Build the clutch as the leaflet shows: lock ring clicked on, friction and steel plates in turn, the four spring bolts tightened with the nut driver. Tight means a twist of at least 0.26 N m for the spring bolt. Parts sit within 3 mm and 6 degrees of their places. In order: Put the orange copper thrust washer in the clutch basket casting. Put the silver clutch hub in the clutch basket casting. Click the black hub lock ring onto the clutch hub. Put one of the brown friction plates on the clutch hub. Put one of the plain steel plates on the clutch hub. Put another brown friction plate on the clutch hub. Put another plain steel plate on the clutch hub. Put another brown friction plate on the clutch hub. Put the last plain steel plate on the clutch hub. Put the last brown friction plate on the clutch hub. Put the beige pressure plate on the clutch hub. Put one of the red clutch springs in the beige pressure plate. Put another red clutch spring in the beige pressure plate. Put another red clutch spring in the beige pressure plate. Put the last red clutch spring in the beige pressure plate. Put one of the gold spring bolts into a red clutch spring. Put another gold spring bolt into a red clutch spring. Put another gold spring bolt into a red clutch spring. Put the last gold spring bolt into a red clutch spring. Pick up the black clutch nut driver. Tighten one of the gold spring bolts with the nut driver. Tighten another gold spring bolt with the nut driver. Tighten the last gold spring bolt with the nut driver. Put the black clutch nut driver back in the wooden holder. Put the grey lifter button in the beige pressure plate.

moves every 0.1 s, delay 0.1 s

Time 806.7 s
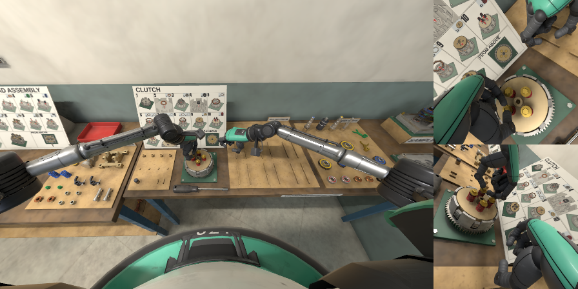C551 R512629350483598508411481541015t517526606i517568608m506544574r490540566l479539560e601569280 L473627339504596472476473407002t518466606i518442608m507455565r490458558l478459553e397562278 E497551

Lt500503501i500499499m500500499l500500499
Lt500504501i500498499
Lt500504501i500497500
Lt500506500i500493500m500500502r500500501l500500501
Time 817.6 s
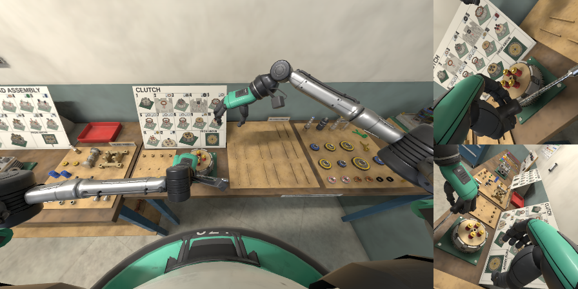C551 R510586350487599503401487503056t515511624i521581625m504583625r487583622l473585610e598556290 L474618316477597511492509401020t516471624i523436624m506435625r490458556l478458551e397569273 E497551

R494442501500484497500t501515499i500492500m500496500e480474523 L506467511506507518500
R487447501500483497500t500502500i500499500m500499500e473473524 L505468513506507518500
R479455500500482497500t500497500i500502500m500499500e465475525 L505471515506507518500
R473468500500481497500e460478523 L505475516506506517500
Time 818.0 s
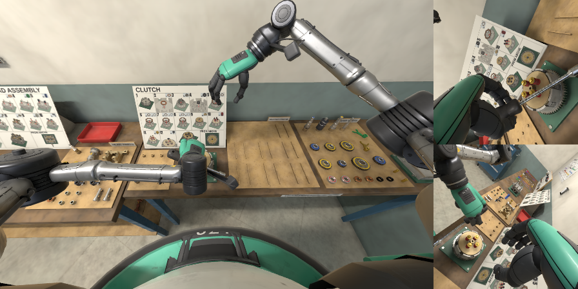C551 R505560350491600501403492475047t515518624i521578625m504580625r487581622l473582609e586543303 L476602322451584524477514404020t516471624i523436624m506435625r490458556l478458551e408563286 E497551

R470481500500481496500 L505480514506506517500
R466489500501481496500 L505482514506507517500
R462494499501481497500 L505485515506507518500e517472520
R458497500501481497500 L504486516506507518500e518463522
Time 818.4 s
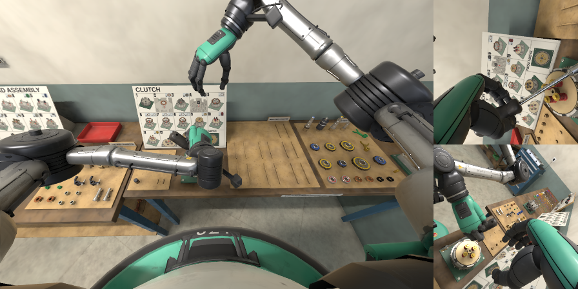C551 R493555350496600500412496452052t515514624i521580625m504580625r487581622l473582609e571537308 L477594328436569534466515407020t516471624i523436624m506435625r490458556l478458551e414559292 E497551

R460498500501482497500 L503485517506507517500e517467517
R475500499501489498500 L503487517506506517500e514476512
R491499499501496499500 L504487518506506517500
L505487518506507517500
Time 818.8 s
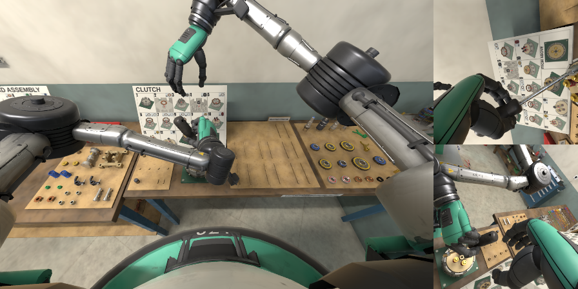C551 R480554349499600500424499435052t515514624i521580625m504580625r487581622l473582609e551531311 L478588336424547546454513412020t516471624i523436624m506435625r490458556l478458551e422546299 E497551

L505488517506507517500
L504487518506507517500
L503489518505507517500
L502494517505507516500
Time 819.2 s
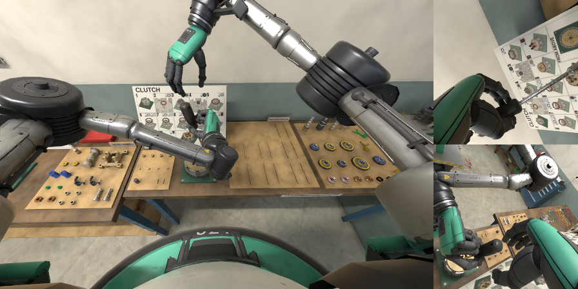C551 R480555349499600500424500435052t515514624i521580625m504580625r487581622l473582609e550531311 L480582344421522557443507418020t516471624i523436624m506435625r490458556l478458551e426540302 E497551

L501500515505506514500
L501502509503503508500
hold
hold
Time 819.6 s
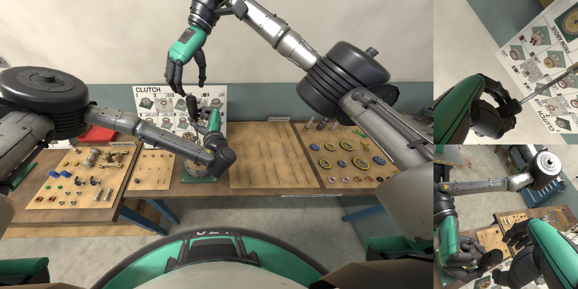C551 R480555349500600500424500435052t515514624i521580625m504580625r487581622l473582609e550531310 L480581349422505562438501422020t516471624i523436624m506435625r490458556l478458551e429537303 E497551

hold
hold
hold
R498509498
R496519497
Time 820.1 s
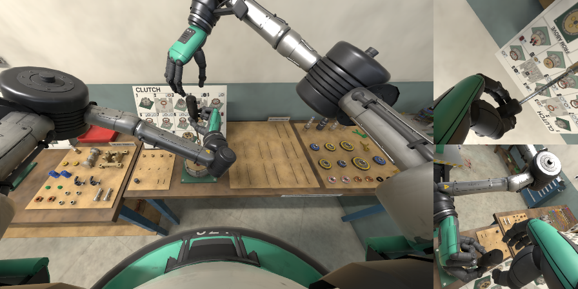C551 R480555349500600500424500435052t515514624i521580625m504580625r487581622l473582609e550531311 L480581349422506562438501422020t516471624i523436624m506435625r490458556l478458551e429537303 E497551

R497524498
R498523498
R499523499 Lt500479493r500499499
R500521500
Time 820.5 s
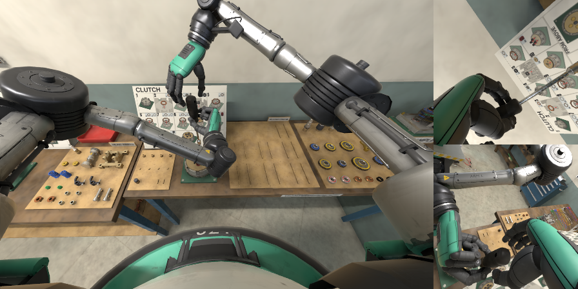C551 R478565348500600500424500435052t515514624i521580625m504580625r487581622l473582609e551537310 L480581349422506562438501422020t516471624i523436624m506435625r490458556l478458551e429537303 E497551

R500513500
hold
R500500499
Rt500503500i500497500m500497500r500497500l500496500
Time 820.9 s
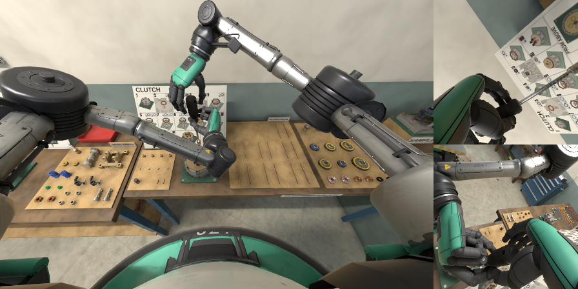C551 R478569349499600500424500435052t515514624i521580625m504580625r487581622l473582609e552539310 L480581349422506562438501422020t515471624i523436624m506435625r490457556l478458551e429537303 E497551

Rt500508500i500492500m500492500r500491500l500490500
Rt500512500i500488500m500488500r500488500l500487500
Rt500511500i500488500m500488500r500488500l500487500
Rt500509500i500488500m500488500r500489500l500495500
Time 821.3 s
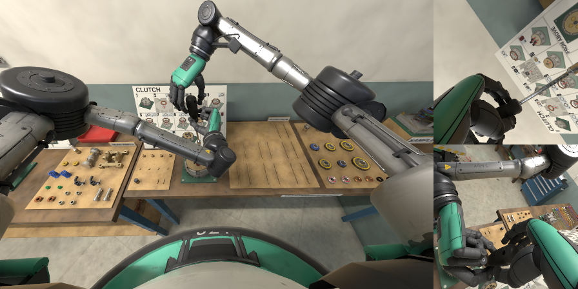C551 R478569348499600500424500435034t515522624i521571625m504571625r487571622l473571609e552539310 L480581349422506562438501422020t515471624i523436624m506435625r490457556l478458551e429537303 E497551

R500500500t500496500i500495500m500495500r500494500l500495500
Rt500500499i500500499m500499500r500495500l500496500
Rt501515496i499495498m500498498
Rt503530491i499489496m500495497
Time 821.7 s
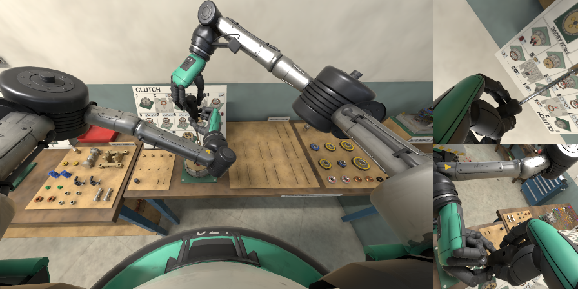C551 R478569348499600500424500435030t515521624i521565625m504566626r487563622l473565609e552539310 L480581349422506562438501422020t515471624i523436624m506435625r490457556l478458551e429537303 E497551

Rt504537486i499483494m500490496
Rt503533488i499482494m501489496
Ri499480493m501487495r500499500l500499500 Lt500484495i500506498m500508497
Lt500494499i500502500m500503499
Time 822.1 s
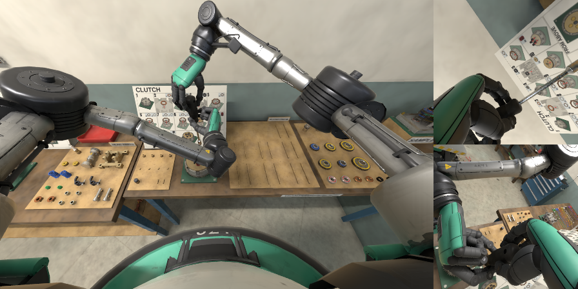C551 R479570349500600500424500435025t516527623i521566625m503568625r487561622l473563609e552539310 L480581349422506562438501422020t516471624i523436624m506435625r490457556l478458551e429537303 E497551

Rt503532487 Lt500501500i500499500m500499500
Lt500501500i500499500m500499500
Lt500501500i500498500m500498500
Lt500502500i500497500m500498500
Lt499506500i500494500m500494500r500501501l500501501
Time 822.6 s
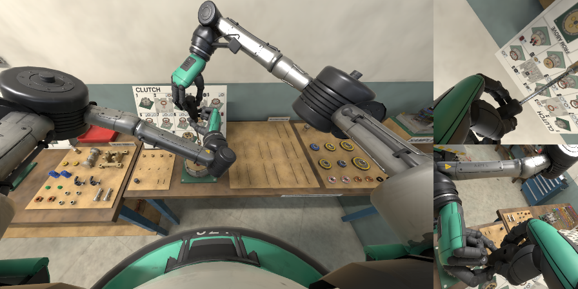C551 R479570349500600500424500435025t516527624i520566625m504568625r487560622l473562609e552539310 L480581349422506562438501422025t516474624i523434624m506433625r490457556l478458551e429537303 E497551

Lt499513500i500488501m500489500r500501502
Lt499516500i500483501m500485500r500501505l500501504
Lt500512500i500488501m500488500r500501504l501503505
Lt500506500r500501507l501502506
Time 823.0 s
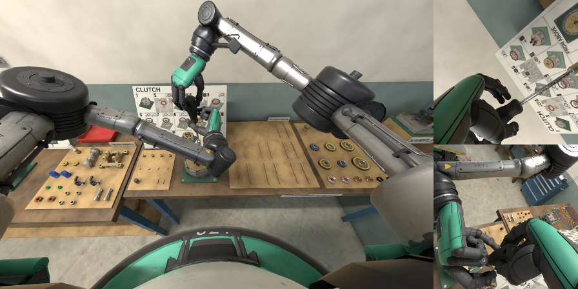C551 R478570348499600500424500435025t516527624i520566625m504568625r487560622l473562609e552539310 L480581349422506562438501422052t515487624i523419626m506420625r490458559l478459553e429537303 E497551

Ll501501504
Lr500501505l500499503
Rt502532487 Lr500500502l500500502
L502499498i500499500
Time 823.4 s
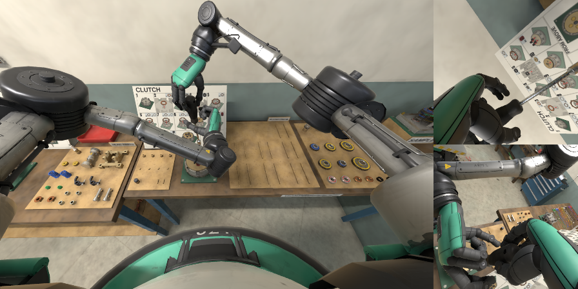C551 R478570348499600500424500435025t516527624i520566625m504568625r487560622l473562609e552539310 L480581349422506562438501422059t515491624i523417626m506416625r490459565l479461558e429537303 E497551

L515498488
L528499477500501500500e517523500
L522503475498501498500e499555489
L504508479497499496500e484557483
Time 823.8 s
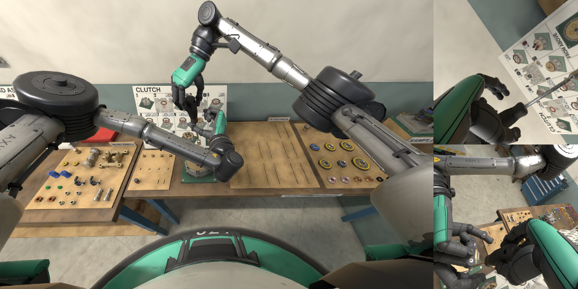C551 R479570348500600500424500435025t515527624i520566625m504568625r487560622l473562609e552539310 L486581344422506563437501422060t515491624i523416626m506416625r490459566l479461559e433541303 E497551

L492511481497499495500e483543483
L483515480495500493500e477533481
L471524478492499490500e464526477
L462529479490499488500e455514474
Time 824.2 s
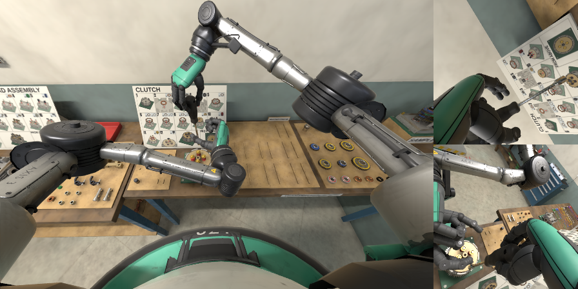C551 R479569348499600500424500435025t515527624i520566625m504568625r487560622l473562609e552539310 L484587334423519561438501422060t515491624i523416626m506416625r490459566l479461559e421563293 E497551

L460530482489499486500e451505472
L465525489489499485500e455500473
L474516496489498485500e463496477
L480510502488498485500e468491480
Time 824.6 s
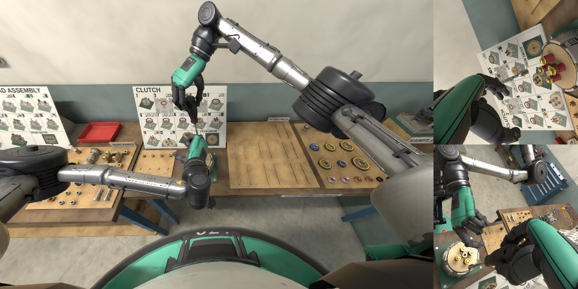C551 R479570349499600500424500435025t515527624i520566625m504568625r487560622l473562609e552539310 L468600328429544555439501421060t515491624i523416626m506416625r490459566l479461559e402564282 E497551

L482509506488499484500
L482509508488499484500
Rt501532487m501486495 L481509508489499484500
L481509509489499484500
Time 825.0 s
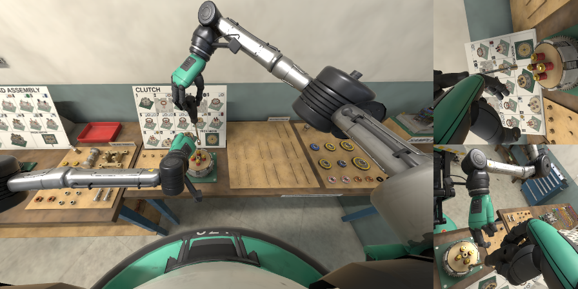C551 R479570349499600500424500435025t515527624i520566625m504568625r487560622l473562609e552539310 L461605330441568544441501420060t515491624i523416626m506416625r490459566l479461559e390558273 E497551

L480509510488499484500
R505500493499498500500 L480509510488499484500
R512501482498496501500 L481509510489499483500
R516503476498494501500t504531488e526509498 L481509510489498483500
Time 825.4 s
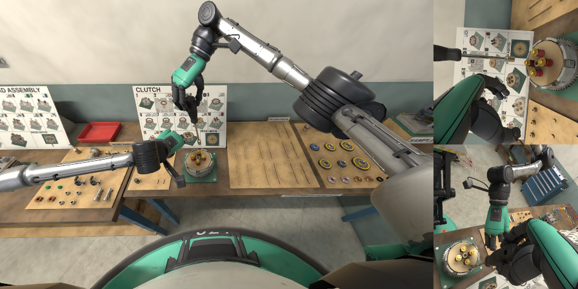C551 R479570347500600500425500434025t513527623i520566625m504568626r487560622l473562609e553540310 L454609334456584532442501419060t515491624i523416626m506416625r490459566l479461559e383553265 E497551

R516504475498494500500 L481509509488498484500
R512504481498496500500 L480509509488499484500
L480510510489499484500
R500500498 L479511511489499484500
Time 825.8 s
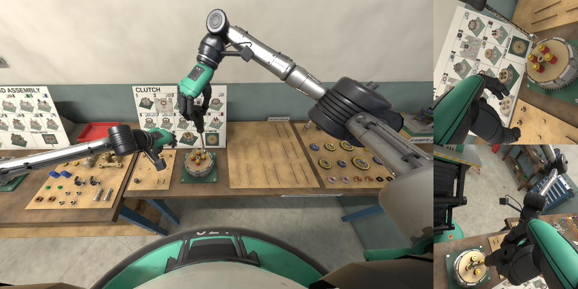C551 R485571338499600498430497429025t513527623i520566625m504568626r487560622l473562609e562544309 L446614337478596515443500418060t515491624i523416626m506416625r490459566l479461559e378548258 E497551

R499499500 L479512511488499484500
Rt505532488m501485494 L485508508491499487500
L494502503
hold
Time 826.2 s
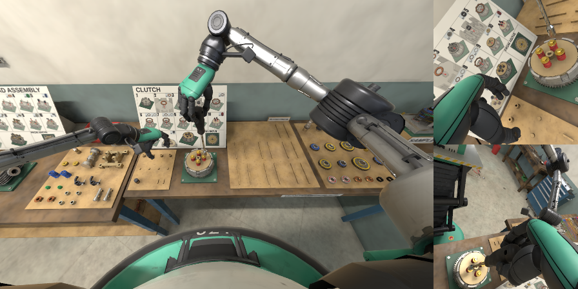C551 R485572338499600497430497429025t513527624i520566625m504568626r487560622l473562609e563544309 L440619341499600500444500417060t515491624i523416626m506416625r490459566l479461559e377546256 E497551

hold
hold
hold
R491502497503506497500
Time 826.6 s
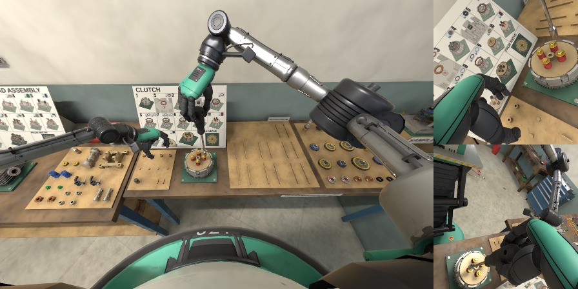C551 R485571338499600497430497429025t514527624i520566625m504568626r487560622l473562609e563544309 L439618341500600500445500417060t515491624i523416626m506416625r490459566l479461559e376546256 E497551

R484504493506513493500 L500500500
R481504490508516492500
R480504490508516492500
R480504490508516492500
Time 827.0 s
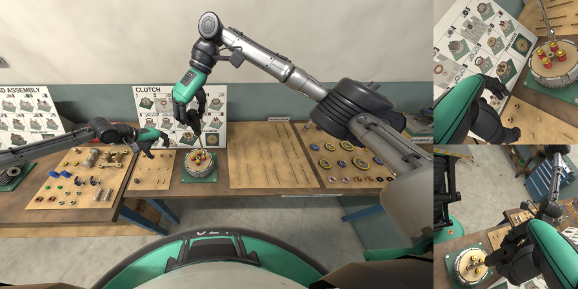C551 R480573336507600504420508440025t514527624i520566625m504568626r487560622l473562609e563543309 L439619341500600499445500417060t515491624i523416626m506416625r490459566l479461559e377546256 E497551

R480504491508516492500
R480504491508516493500
R482504492508514493500
R488502494505509496500
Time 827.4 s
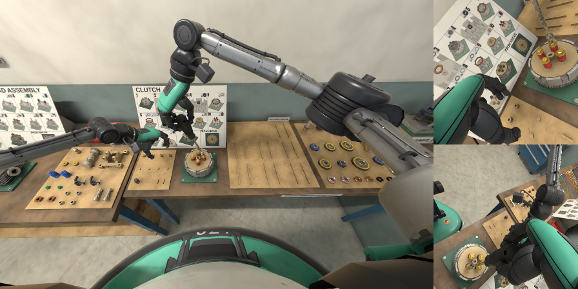C551 R471575332522597512410525465025t514527624i520566625m504568626r487560622l473562609e557540310 L439619341500600499445500417060t515491624i523416626m506416625r490459566l479461559e377546256 E497551

hold
Rt505532487
hold
R501500500
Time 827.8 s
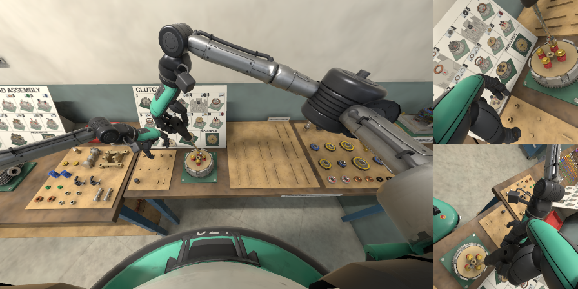C551 R469576331525596514409528471025t514527624i520566625m504568626r487560622l473562609e557539310 L439619341500600499445500417060t515491624i523416626m506416625r490459566l479461559e377546256 E497551

hold
R501501500
R502502502
R503504502
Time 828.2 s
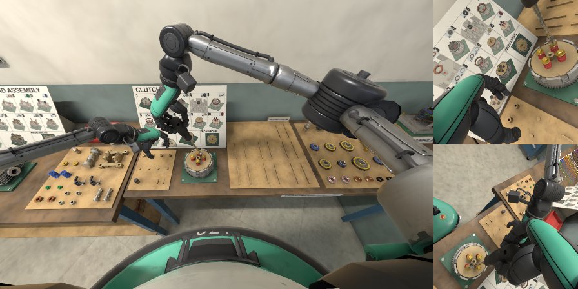C551 R470576331525596514409528470025t515527624i520566625m504568626r487560622l473562609e557540310 L439619341500600499445500417060t515491624i523416626m506416625r490459566l479461559e377546256 E497551

R503504501
R503502501
R505501501
R506501502
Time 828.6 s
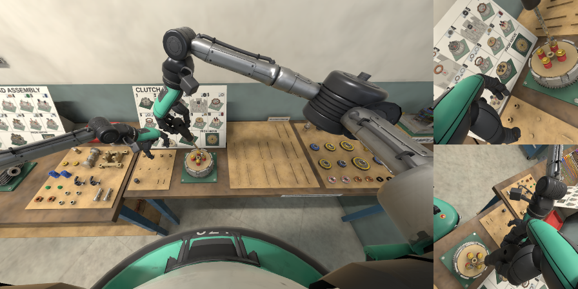C551 R471577332525596514409528470025t515527624i520566625m504568625r487560622l473562609e558540310 L439619341500600499445500417060t515491624i523416626m506416625r490459566l479461559e377546256 E497551

R505501502
R504502501501504500500
R502503500503511500500
R501503500505516501500e509495500
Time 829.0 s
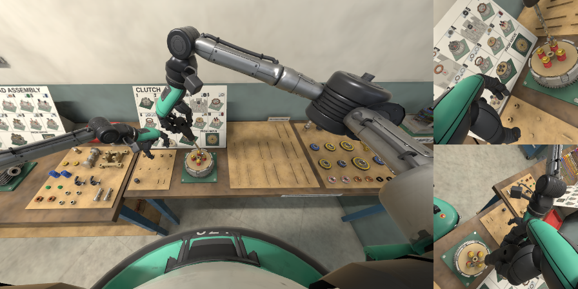C551 R472577332524596514407527474025t515527624i520566625m504568625r487560622l473562609e560541310 L439619341500600500445500417060t515491624i523416626m506416625r490459566l479461559e377546256 E497551

R501503501506518501500
R501503501506519501500
R501503501505519502500
R500502501505518502500
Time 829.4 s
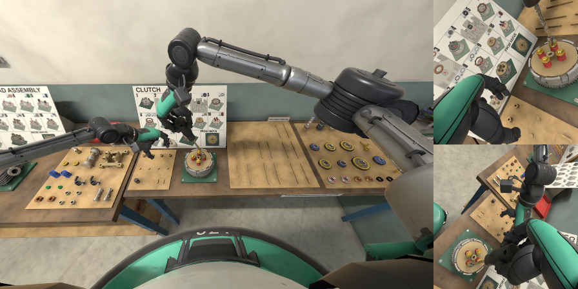C551 R472577332526595515404527498025t515527624i520566625m504567625r487560622l473562609e563539310 L439618341500600500445500417060t515491624i523416626m506416625r490459566l479461559e377546256 E497551

R500502500506518501500
R505501501504517504500
R514500504501515509500
R521499507499513513500
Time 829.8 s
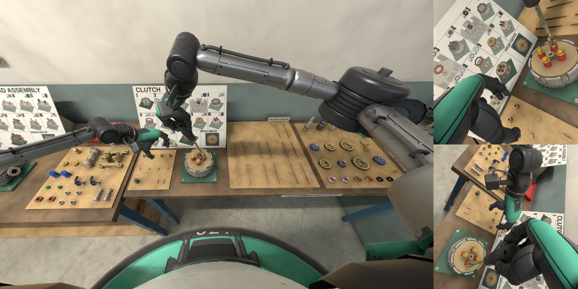C551 R472577332525596515405522524025t515527624i520566625m504568625r487560622l473562609e566539310 L439619341500600500445500417060t515491624i523416626m506416625r490459566l479461559e377546256 E497551

R524499508498512514500
R524500508497512514500
R522501507496512513500
R516501505497509510500
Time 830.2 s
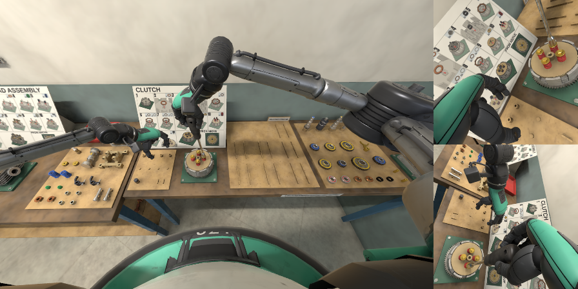C551 R480576335508599509409504541025t515527624i520566625m504568625r487560622l473562609e580544305 L439618341500600500445500417060t515491624i523416626m506416625r490459566l479461559e376546256 E497551

R508502503498504505500
hold
hold
hold
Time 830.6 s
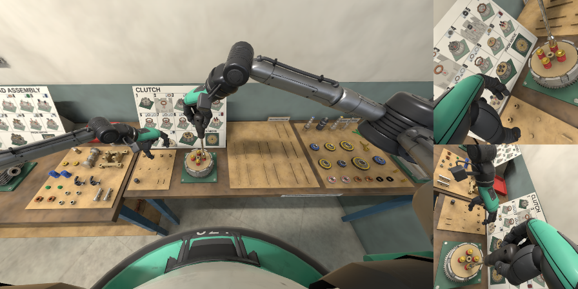C551 R484576336499600506412497548025t515527624i520566625m504568625r487560622l473562609e587546302 L439618341500600500445500417060t515491624i523416626m506416625r490459566l479461559e377546256 E497551

R499502500500523500500e492504503
R498503500500547499500t502532488i500481494
R496502500501558499500
R495502501501559499500
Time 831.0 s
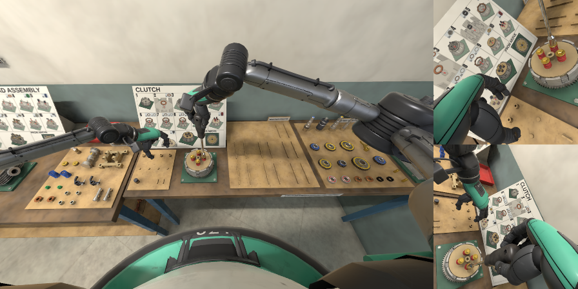C551 R484576336501600505432497573025t515527624i521566625m504568625r487560622l473562609e583547303 L439618341500600499445500417060t515491624i523416626m506416625r490459566l479461559e376546256 E497551

R495502502501560499500e446496515
R497502503500560499500e445477514
R499502503500560498500e448461511
R500502503500560498500t505532487i499483494e449445506
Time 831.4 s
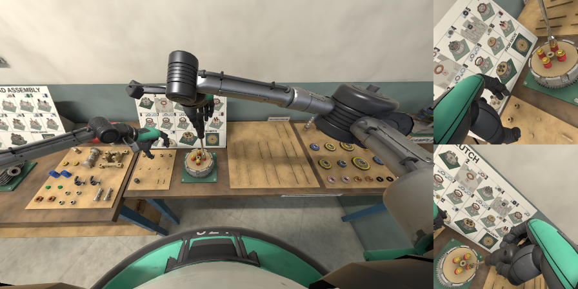C551 R483576337504600501511498599025t513527624i522565625m504568625r487560622l473562609e563543309 L439618341500600500445500417060t515491624i523416626m506416625r490459566l479461559e377546256 E497551

R501502503500560498500e450441499 Le500501500
R503502504500561499500e451450492
R503501504500560499500e455465488
R502501503500557500500e461478487
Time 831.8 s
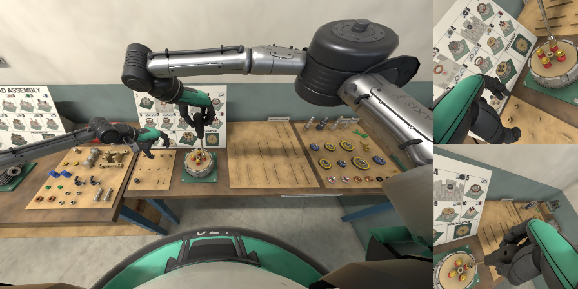C551 R483577338504600496583498555025t514527624i522565625m504568625r487560622l473562609e543521309 L439618341500600500445500417060t515491624i523416626m506416625r490459566l479461559e377546257 E497551

R501500502500538500500t506532487m500485494e475490491
R500500501500516500500
hold
hold
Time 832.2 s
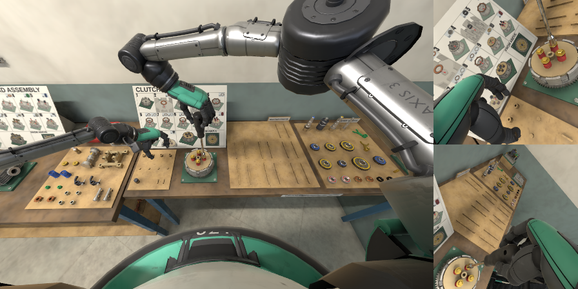C551 R484577339502600494600498503025t515527624i522565625m504568625r487560622l473562609e532515305 L439618341500600499445500417060t515491624i523416626m506416625r490459566l479461559e377546256 E497551

R502501497
R504501495t504525492i498486496m500489496
Rt501509498i499495499m500496499
Rt500499500i501500500m500501500r500501500
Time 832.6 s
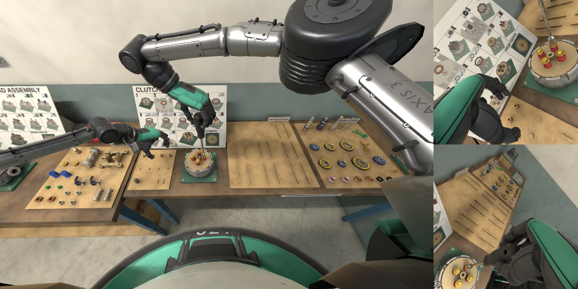C551 R484577337502600495600498503025t515527624i522566625m503568625r487560622l473562609e534515306 L439618341500600500445500417060t515491624i523416626m506416625r490459566l479461559e377546256 E497551

Rt500499500i501501500r500502500l500502500
Rt500499500i501502500m500502500r500503500l500503500
Rt500498500i500502500m500502500r500503500l500504500
Rt500495500i500505500m500505500r500506500l500507500
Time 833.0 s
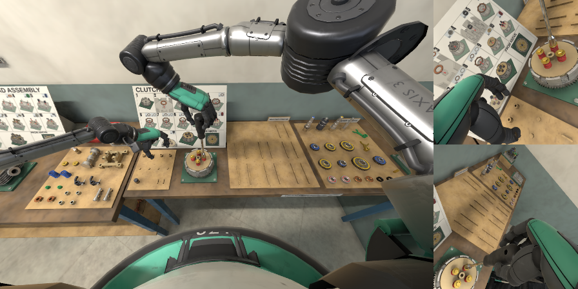C551 R484577337502600494600498503029t515524624i523567626m503570626r487562622l473564609e533515306 L439618341500600499445500417060t515491624i523416626m506416625r490459566l479461559e377546256 E497551

Rt500496500i499504500r500510500l500509500
Rt500498501m500501500r500508500
hold
R500500500500496500500t500498500i499503500m501501500r500504500l500505500
